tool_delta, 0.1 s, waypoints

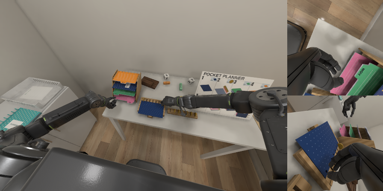R 160 602 395, -3 92 39, -98 -11 19, 8, tips 12 29 105, 20 50 105, 6 50 105, -8 33 55, -18 33 48. L -212 566 418, 50 35 79, 19 -94 30, 14, tips 13 -26 104, 20 -53 105, 5 -53 105, -9 -34 55, -18 -33 50. Base. Camera 1466, 0 78 63, 100 0 0

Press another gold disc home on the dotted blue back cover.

R511442492502500504501t500501500i500500500m500500500r500500499l500500502 L500500501500501499499t500500500i500501500m500501500r500500500l500501500 B500500500
